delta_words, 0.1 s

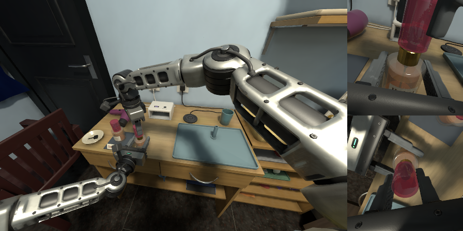R -152 338 364, 0 100 0, -54 0 84, 36. L -151 407 374, 17 5 98, 99 0 -17, 55. Base. Head -17 36. Camera 1214, 0 59 81, 100 0 0

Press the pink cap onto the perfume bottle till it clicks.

R left 1 down 4 away 1 tipaway 0 close 36 L left 1 down 5 tipnear 1 close 10
